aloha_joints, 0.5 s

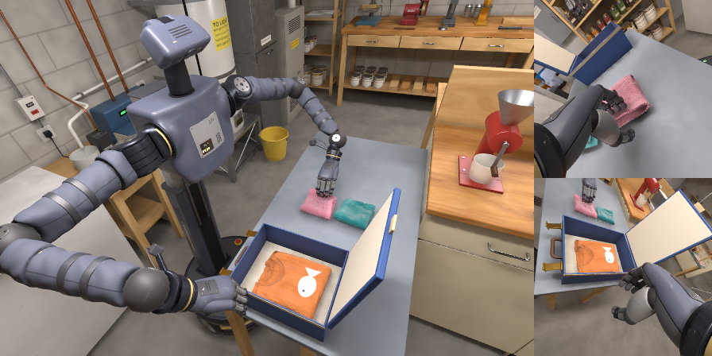R joints 107 87 -111 106 116 -58 -46, 451 -372 232, 0 0 -100, 54 84 0, 41, tips 15 19 124, 21 75 125, 4 75 125, -13 75 122, -27 77 109. L joints 46 71 -77 96 124 -49 -87, 414 289 34, 1 -13 -99, -10 99 -13, 45, tips 15 -17 125, 21 -77 126, 4 -77 126, -13 -78 122, -28 -79 110. Torso joints 742. Base. Camera 737 -539 854, -46 62 -64, 84 53 -9
[0.809, 1.233, -1.345, 1.673, 2.156, -0.848, -1.516, 0.47, 0.015, -0.017, 0.125, 0.021, -0.077, 0.126, 0.004, -0.077, 0.126, -0.013, -0.078, 0.122, -0.028, -0.079, 0.110, 1.868, 1.511, -1.930, 1.854, 2.024, -1.018, -0.808, 0.42, 0.015, 0.019, 0.124, 0.021, 0.075, 0.125, 0.004, 0.075, 0.125, -0.013, 0.075, 0.122, -0.027, 0.077, 0.109, 0.742, 0.000, 0.000, 0.000]

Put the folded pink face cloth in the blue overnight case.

[0.909, 1.258, -1.364, 1.790, 1.964, -0.879, -1.270, 0.48, 0.015, -0.016, 0.125, 0.021, -0.077, 0.126, 0.004, -0.077, 0.126, -0.013, -0.078, 0.122, -0.028, -0.080, 0.110, 1.868, 1.511, -1.930, 1.853, 2.025, -1.017, -0.808, 0.43, 0.015, 0.019, 0.124, 0.021, 0.074, 0.125, 0.004, 0.075, 0.125, -0.013, 0.075, 0.122, -0.027, 0.077, 0.109, 0.742, 0.000, 0.000, 0.000]
